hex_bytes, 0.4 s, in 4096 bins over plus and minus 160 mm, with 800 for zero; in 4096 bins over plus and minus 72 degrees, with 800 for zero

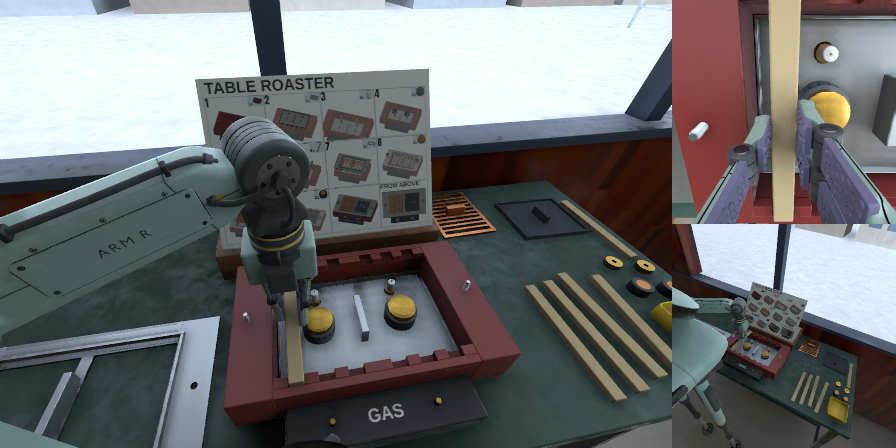R -68 386 255, 0 100 0, 98 0 17, 19. Base. Camera 478, 0 65 76, 100 0 0

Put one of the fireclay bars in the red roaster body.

80380085F800800800EF3800800800
